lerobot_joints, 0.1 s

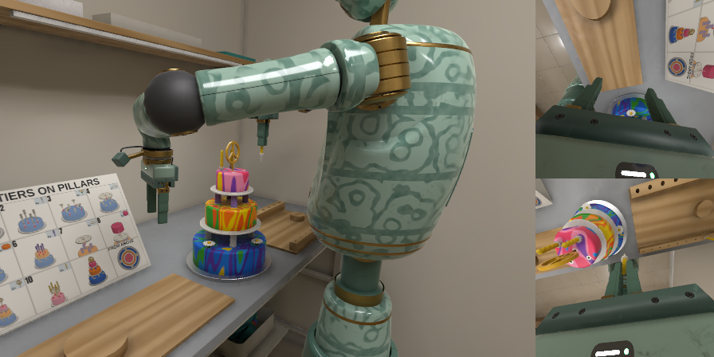R joints 81 51 -70 130 138 -130 141, 336 -198 1178, 0 -1 -100, -27 -96 1, 8. L joints 78 33 -91 89 107 -98 -44, 485 168 1031, 1 2 -100, 76 -65 0, 76. Torso joints 475. Base. Camera 53 824 1292, 24 -95 -21, -96 -26 6
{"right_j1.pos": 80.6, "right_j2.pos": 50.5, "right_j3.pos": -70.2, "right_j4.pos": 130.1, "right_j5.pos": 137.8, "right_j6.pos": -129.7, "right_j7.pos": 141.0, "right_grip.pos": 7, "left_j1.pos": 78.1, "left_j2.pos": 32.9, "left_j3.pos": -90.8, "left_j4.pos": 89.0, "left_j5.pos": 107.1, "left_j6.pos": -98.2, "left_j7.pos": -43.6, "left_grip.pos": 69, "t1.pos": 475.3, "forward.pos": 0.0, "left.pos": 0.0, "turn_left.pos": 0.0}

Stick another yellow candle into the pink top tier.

{"right_j1.pos": 84.5, "right_j2.pos": 41.0, "right_j3.pos": -73.4, "right_j4.pos": 125.8, "right_j5.pos": 138.1, "right_j6.pos": -128.8, "right_j7.pos": 146.1, "right_grip.pos": 0, "left_j1.pos": 78.2, "left_j2.pos": 33.0, "left_j3.pos": -90.8, "left_j4.pos": 89.1, "left_j5.pos": 107.2, "left_j6.pos": -98.3, "left_j7.pos": -43.5, "left_grip.pos": 69, "t1.pos": 474.7, "forward.pos": 0.0, "left.pos": -0.1, "turn_left.pos": 0.0}
